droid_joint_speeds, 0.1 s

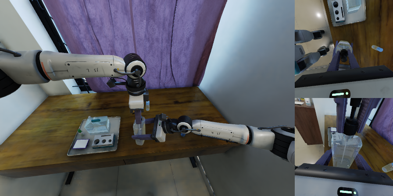R joints 50 45 -83 107 -103 19 -23, 446 18 108, 28 82 -50, 95 -32 1, 78. L joints 103 12 -101 91 -78 82 165, 440 3 222, 1 1 -100, 100 -3 1, 31. Torso joints 381. Base. Head -6 42. Camera 153 -9 606, 74 -8 -67, -10 -99 0

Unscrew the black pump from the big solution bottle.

[0.00, 0.00, 0.00, 0.00, 0.00, 0.00, 0.00, 0.43, 0.00, 0.00, 0.00, 0.00, 0.00, 0.00, 0.00, 1.00, 0.000, 0.000, 0.000, 0.00, 0.00, 0.00]
